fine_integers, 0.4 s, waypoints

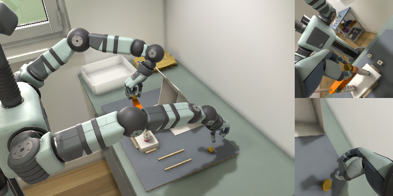R 733 -181 813, 0 0 -100, 96 29 0, 39, tips 12 13 105, 20 65 105, 5 65 105, -8 34 55. L 478 54 958, 0 0 -100, 100 -7 0, 15, tips 13 -20 105, 13 -58 106, 5 -36 58, -8 -35 51. Base. Camera 186 -862 1629, 29 76 -58, 91 -40 -7
73256,-18127,81345,18695,25243,-21,3912,1215,1336,10456,2028,6479,10507,536,6538,10504,-844,3356,5527,47764,5408,95802,-22984,-21380,58,1488,1256,-1995,10465,1273,-5836,10575,532,-3649,5777,-822,-3458,5128,0,0,0

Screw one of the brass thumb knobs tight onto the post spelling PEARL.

73253,-18058,81368,18693,25240,-24,3904,1225,1336,10458,2025,6485,10504,532,6544,10500,-843,3356,5537,47809,5532,95832,-11796,-29121,-34,2005,1260,-1663,10465,1271,-6167,10576,531,-3648,6192,-822,-3358,5428,-1,-15,2
